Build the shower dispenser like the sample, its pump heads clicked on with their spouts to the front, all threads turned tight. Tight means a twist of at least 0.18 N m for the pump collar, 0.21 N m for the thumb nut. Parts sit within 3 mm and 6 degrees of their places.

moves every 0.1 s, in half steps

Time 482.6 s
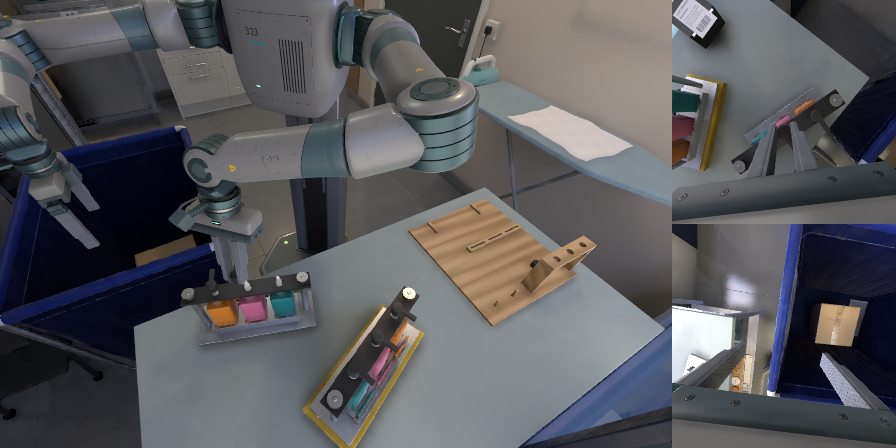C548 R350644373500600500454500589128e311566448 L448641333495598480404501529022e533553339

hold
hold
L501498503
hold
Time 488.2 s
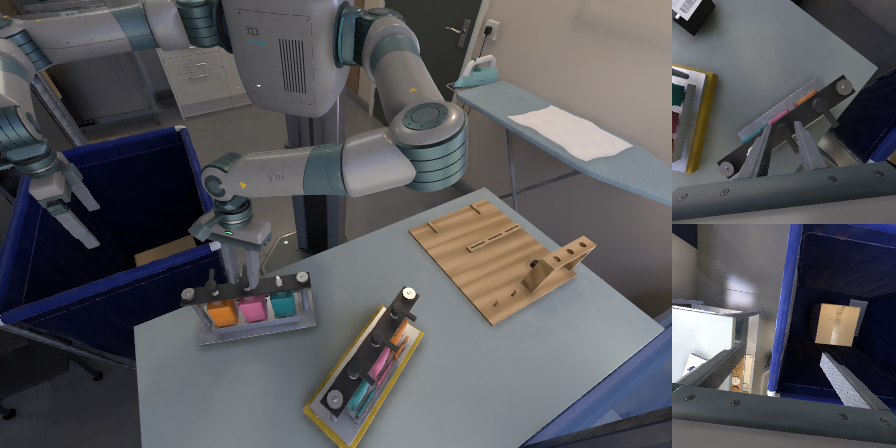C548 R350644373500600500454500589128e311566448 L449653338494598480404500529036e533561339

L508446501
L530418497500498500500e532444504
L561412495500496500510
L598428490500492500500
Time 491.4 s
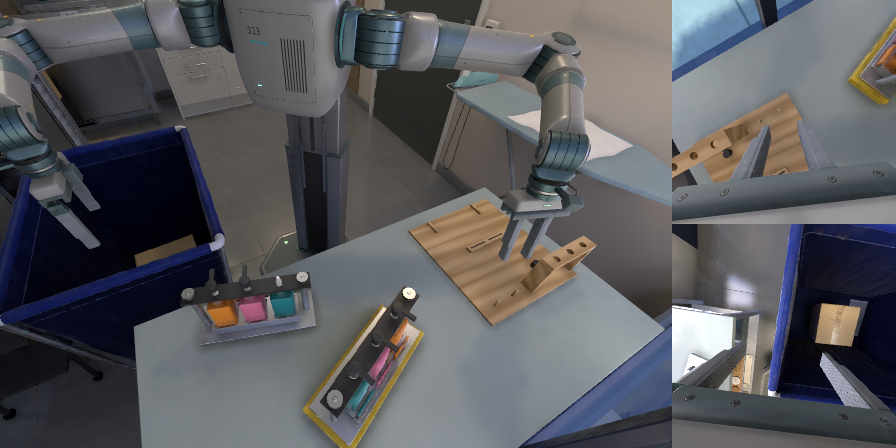C548 R350644373500600500454500589128e311566447 L612650356502598479401499488046e633570451

L628532578501488498500e490512589
L626532579501488498500e488512582
L625532581501490498500e486512573
L625532581501490498500e486508569
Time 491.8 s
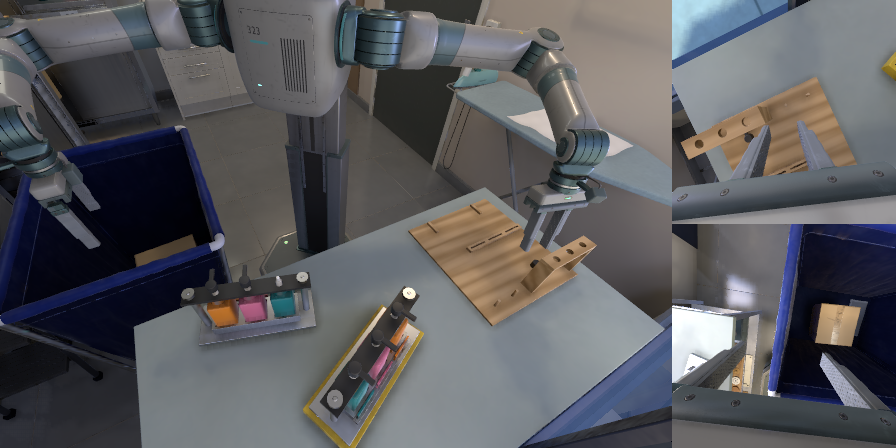C548 R350644373500600500454500589128e311566447 L632656368503598479402499482046e631572465

L623534580501490498500e486512556
L614548575499490497500
L600564567500492500500
L570574548501494498500
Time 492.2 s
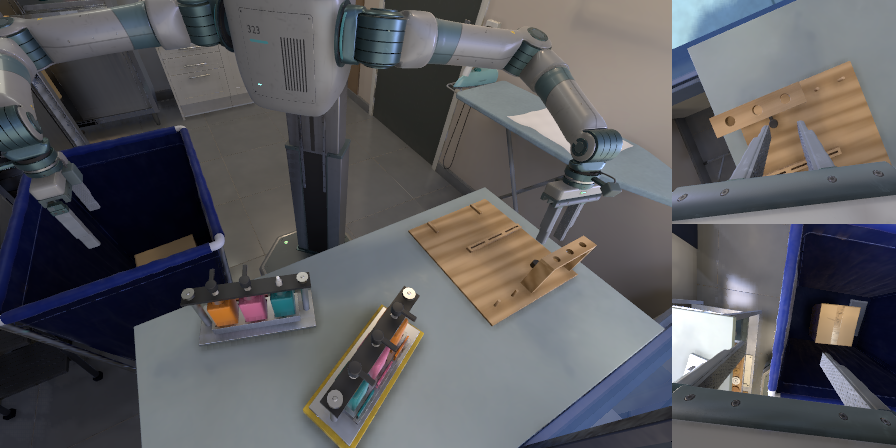C548 R350644373500600500454500589128e311566447 L651663379504598480403499477046e629574473

L541570528
L518550514
L506526506
hold
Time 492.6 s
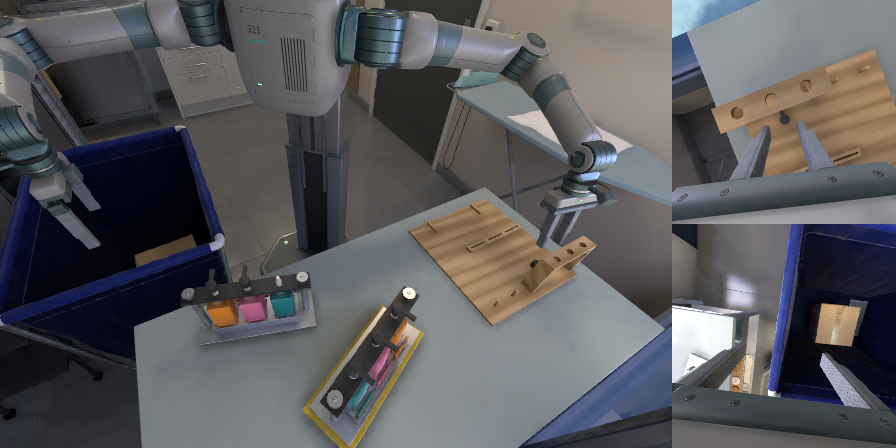C548 R350644372500600500454500589128e311566447 L656673382505598480403500476046e629577472

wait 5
L497496501
hold
hold
L497498503
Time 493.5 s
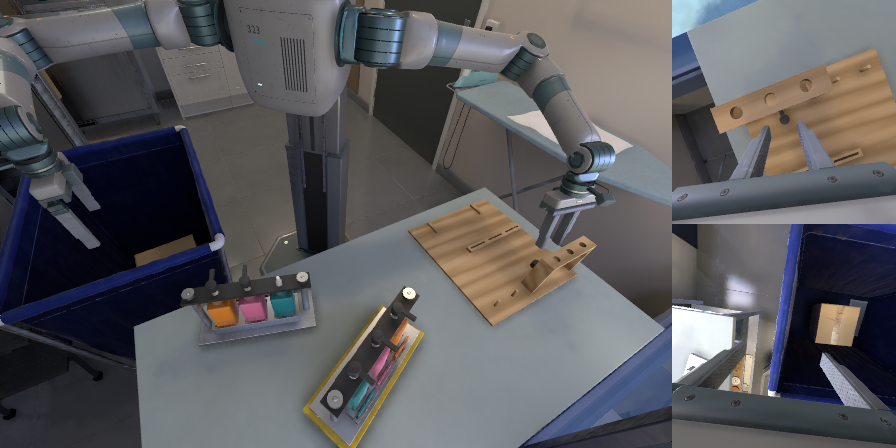C548 R350644373500600500454500589128e311566447 L656673382505598480403500476046e629577472

Le499506502
hold
hold
hold
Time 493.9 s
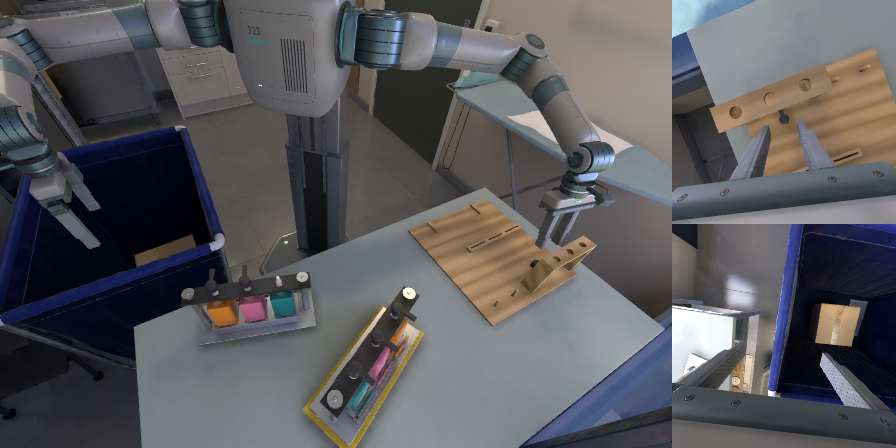C548 R350644373500600500454500589128e311566447 L656673383505598480403500476046e628578473

L501516498
L501538496497498501500
L502558492
L503570490e498538474
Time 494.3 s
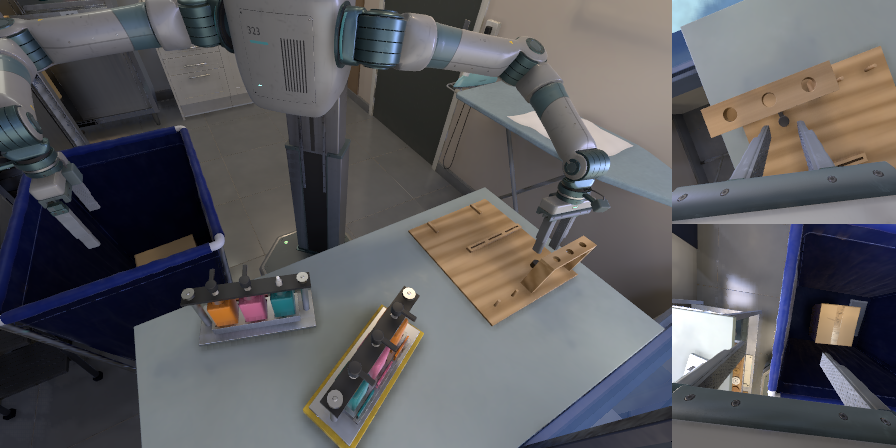C548 R350644373500600500454500589128e311566447 L656679382505598480403500475046e629580471

L504574489
L504576489
L503570490
L502558494
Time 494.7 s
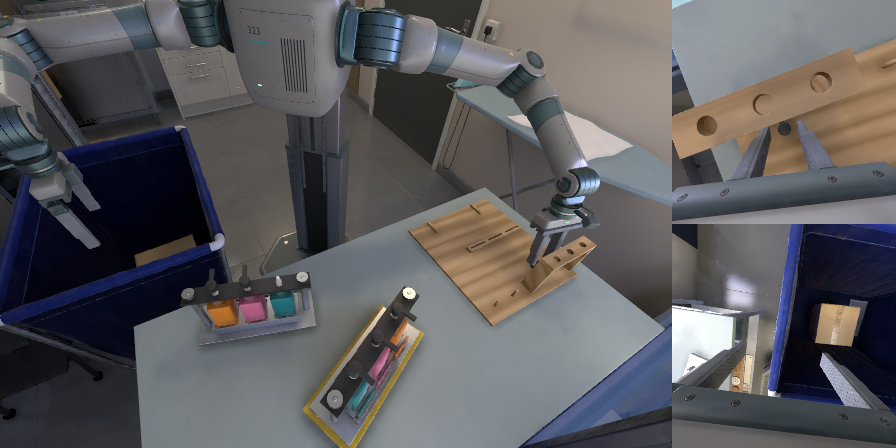C548 R350644372500600500454500589128e311566447 L656691380505598479403499475046e628586466

L501538496
hold
hold
L499500502501500498469
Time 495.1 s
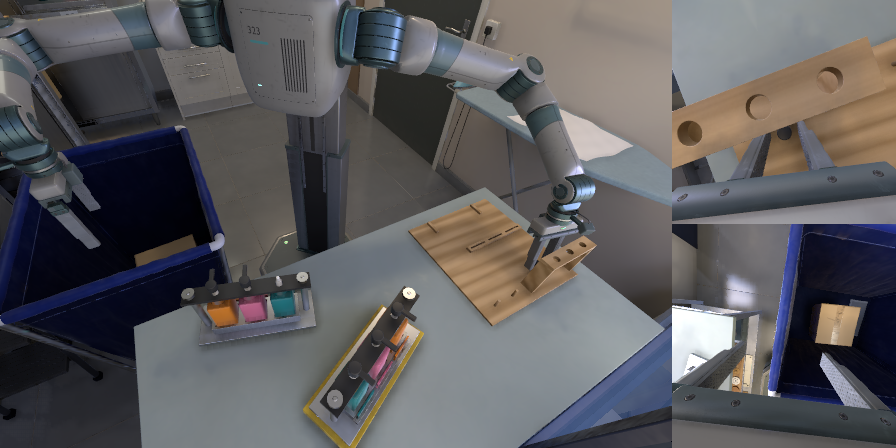C548 R350644372500600500454500589128e311566447 L657695379505598479403499475046e628588463

hold
hold
hold
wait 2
L499486510499500502490
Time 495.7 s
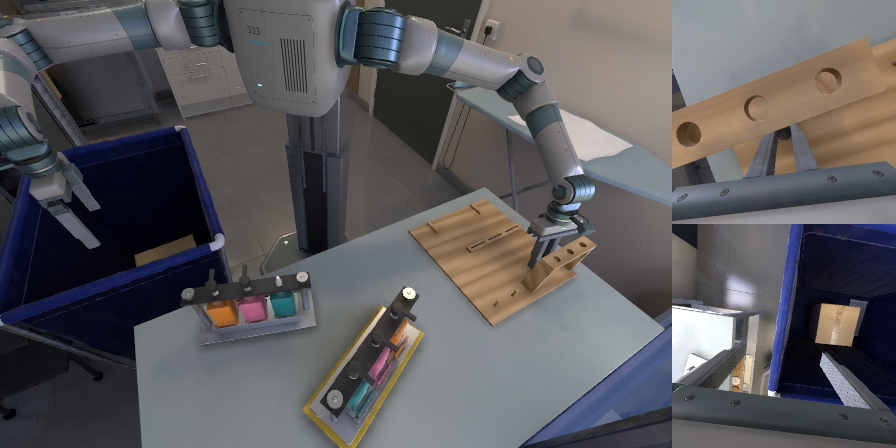C548 R350644373500600500454500589128e311566447 L657695379506598480403500475023e628588463

L499474521
L501464547e495484549
L502456566e490478568
L501426561e491462571
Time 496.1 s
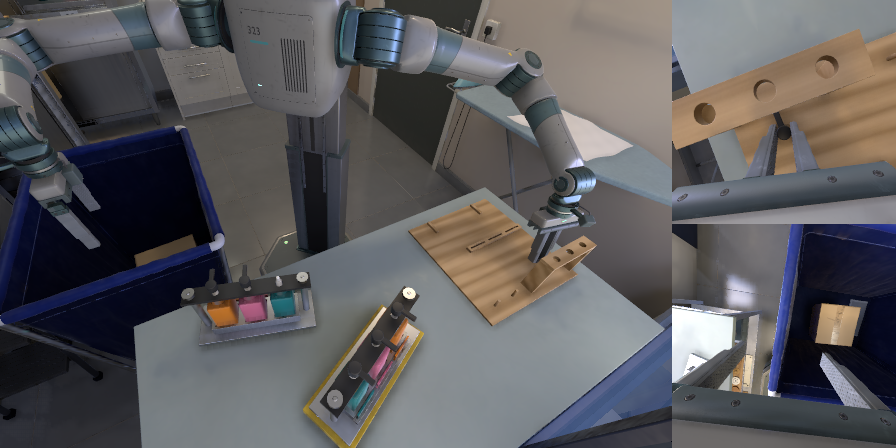C548 R350644372500600500454500589128e311566447 L657691384505598480403499475022e628585469

L500390540e495446561
L498362518e500434544
L491354503500504500500e501432534
L464366488500518500500e503436522
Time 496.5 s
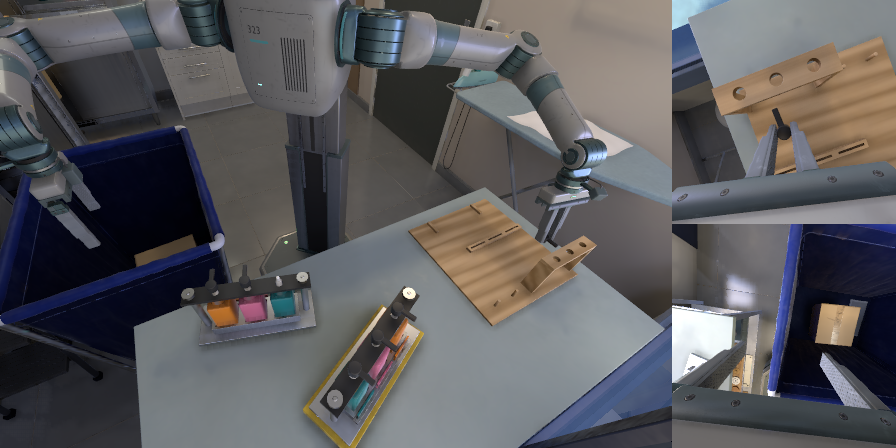C548 R350644373500600500454500589128e311566447 L657675389505598479403500475022e627576478

L431386473500536500500e504452508
L395416459500554500500e506464494
L373442450500568500500e510476476
L360460446500574500500e513480466
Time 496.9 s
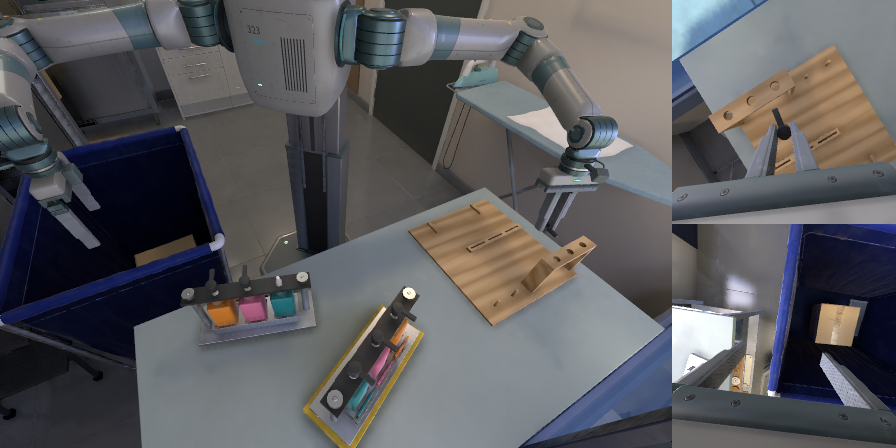C548 R350644373500600500454500589128e311566447 L646658385502598479400500494022e628569479

L354466444500578500500e516484452
L353468448499578502500e516486444
L352468449499578502500e517488436
L354470452499578502500e517492423
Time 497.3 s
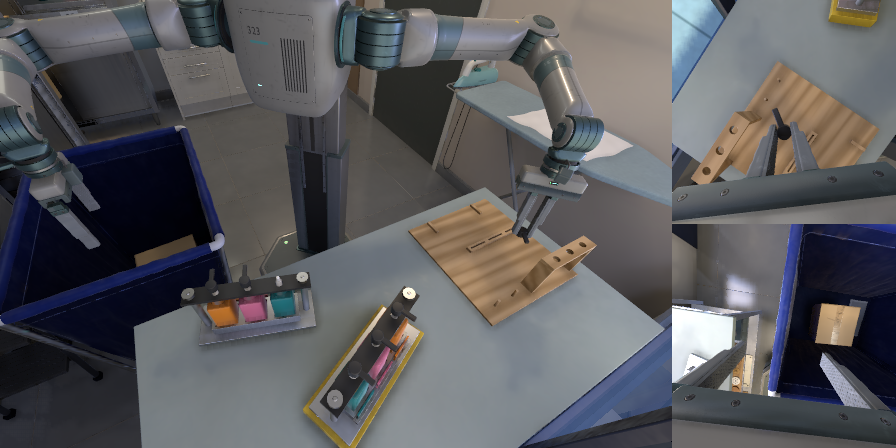C548 R350644372500600500454500589128e311566447 L621652375492598480408501540022e630567471

L352470456500578500500e516492413
L352470458500578500500e515492404
L351468460500578500500e513492397
L351468461499578502500e508492385
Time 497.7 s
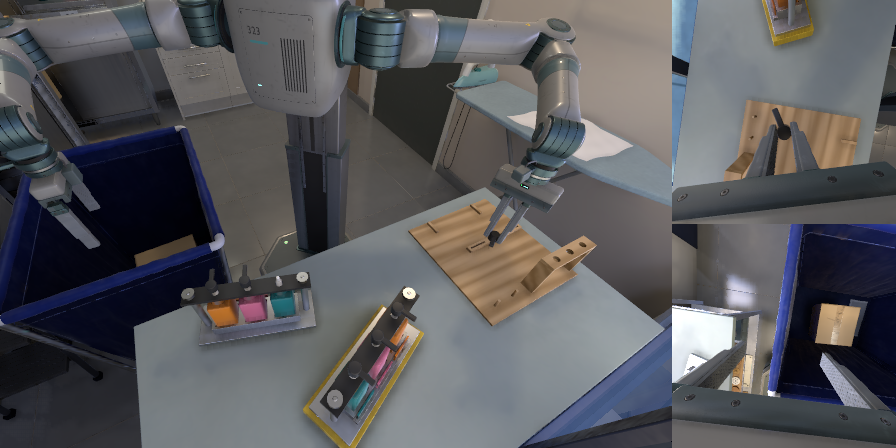C548 R350644372500600500454500589128e311566447 L598648367485598486434501575022e633565457

L351468461499578502500e504490373
L352468464501578503500e499490363
L351470466502578501500e490492351
L352470468500578500500
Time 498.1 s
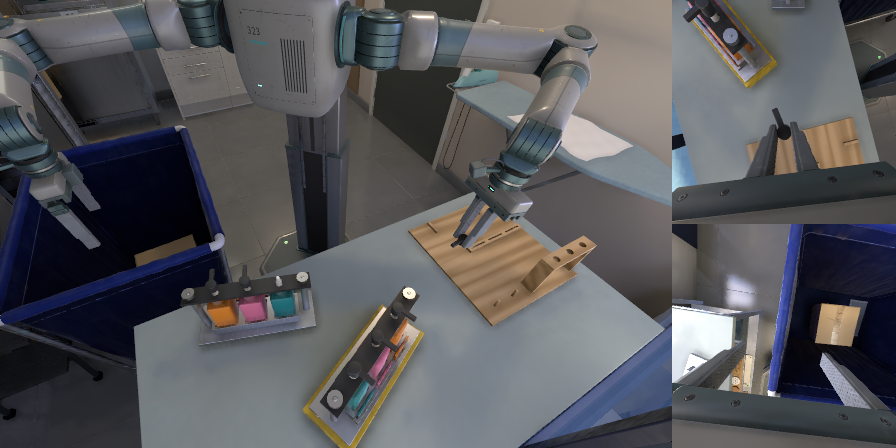C548 R350644373500600500454500589128e311566447 L574643361480598494471500596022e633564436

L352468470500578500500
L353468473500578500500
L351468474499578502500
L350470476499578502500
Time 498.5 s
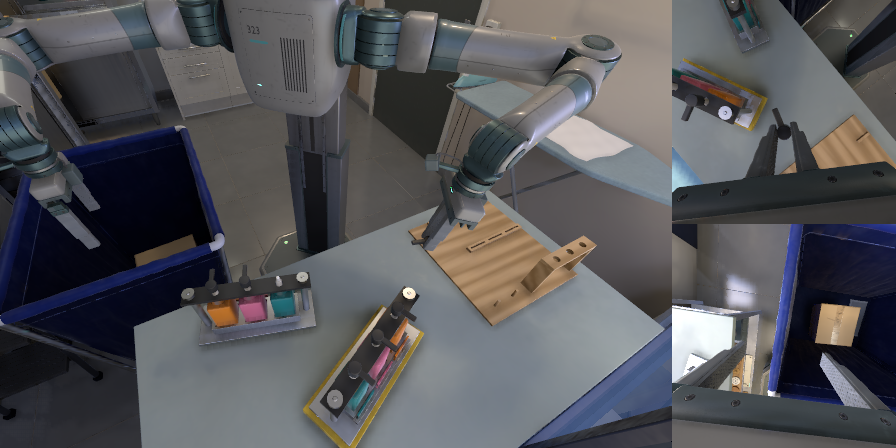C548 R350644372500600500454500589128e311566447 L554639356480598502508500600022e627561411

L351474479499578502500
L351484480499578502500
L351492480499578502500
L349500484500578500500e376484339
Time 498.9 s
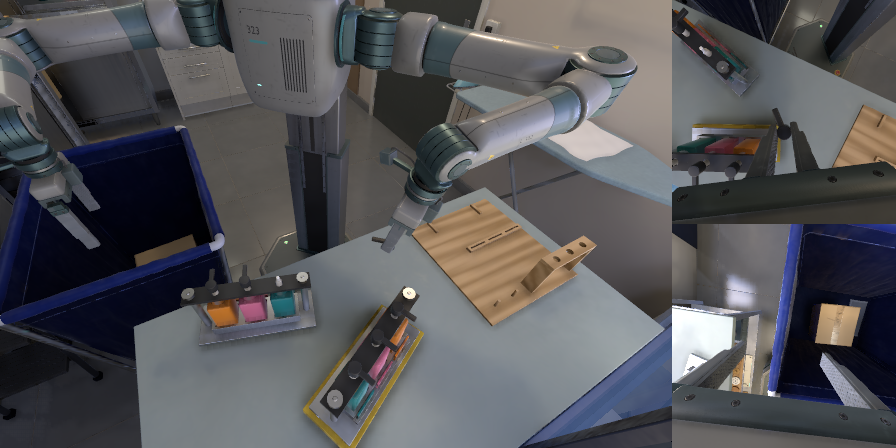C548 R350644372500600500454500589128e311566447 L528636352483598511554500584022e614558384

L351506487500578500500e366486349
L350510489500578500500e351488356
Re502502494 L352512489499578502500e344494371
L351512491499578502500
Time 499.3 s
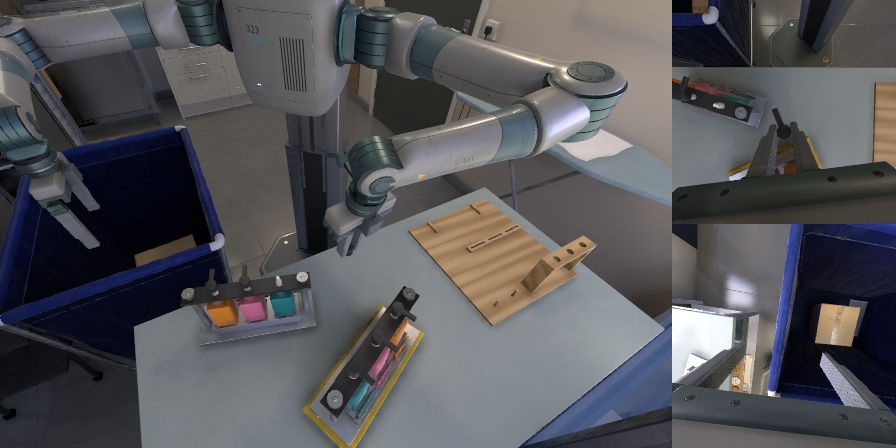C548 R350644372500600500454500589128e311565447 L504637349489598518584499554022e592556361

L351514493499578502500
L351510491499578502500
L356512491499576502500e329510425
L376510493499564502500e347506446
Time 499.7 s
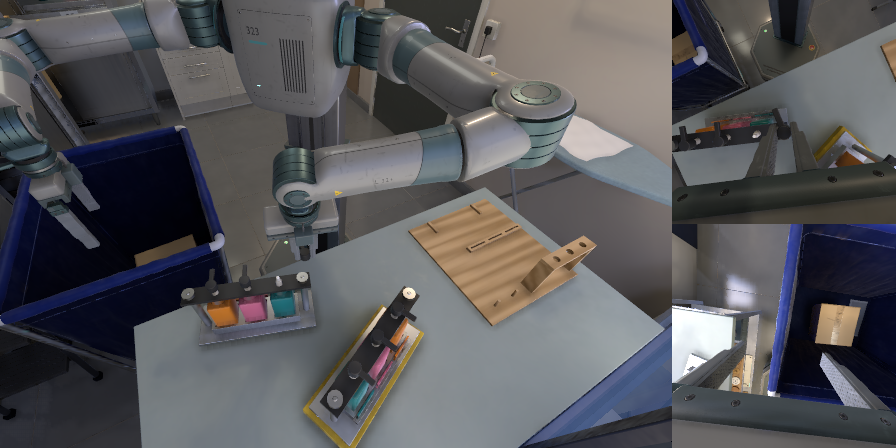C548 R350644373500600500454500589128e311566447 L480639348498598521599499514022e565557346

L403508495499550502500
L442506498499532502500
L473500499
hold
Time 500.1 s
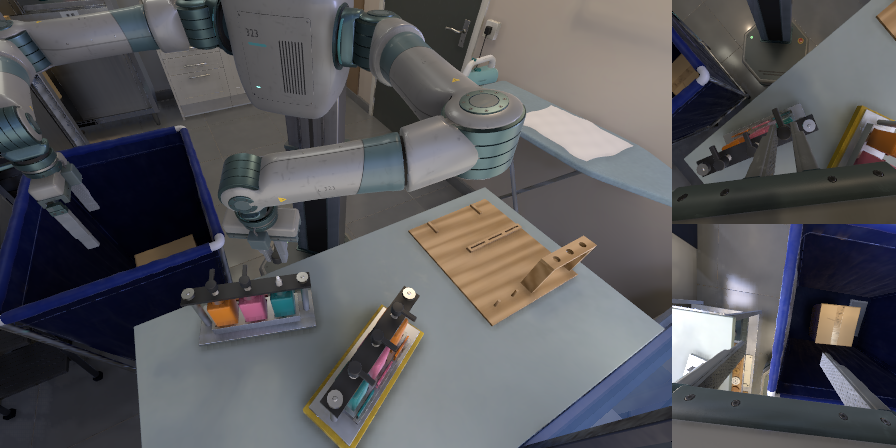C548 R350644373500600500454500589128e311566448 L468641347502598521600500491022e550558341

hold
hold
hold
hold
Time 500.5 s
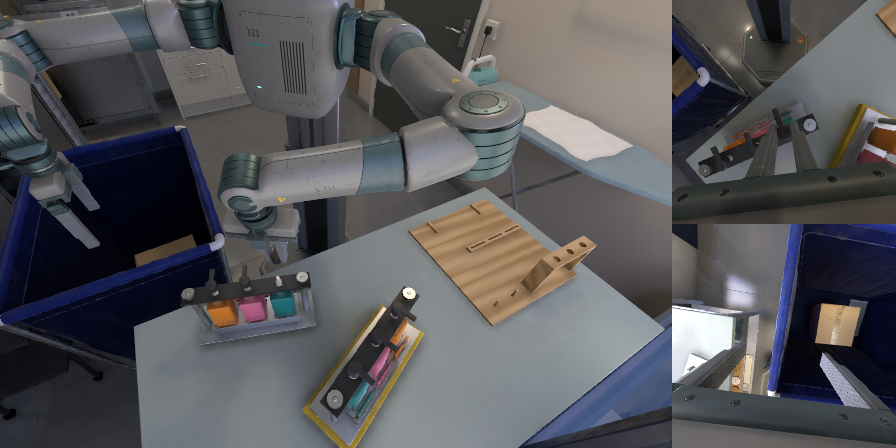C548 R350644373500600500454500589128e311566448 L468641347502598521600500490022e550558341

hold
hold
L504498501
hold
L504500501
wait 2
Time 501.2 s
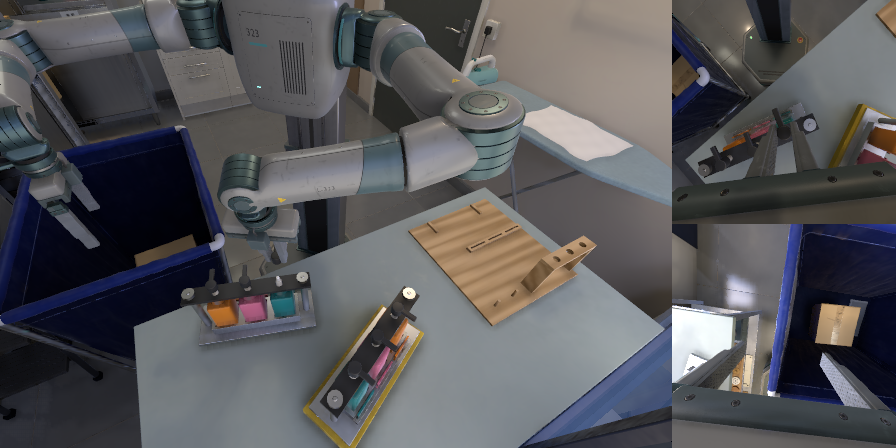C548 R350644373500600500454500589128e311566448 L468641347502598521600500490022e550558341

L501516490498498499500
L500534481498494499500
L500550475500492500500
L499552477
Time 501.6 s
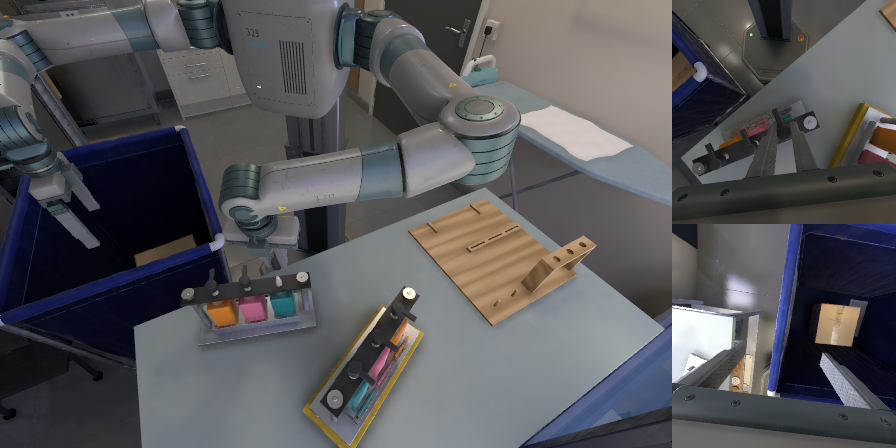C548 R350644373500600500454500589128e311566448 L468644345502598521600500492022e549561341

L501538484
L502520494497498501500
hold
hold
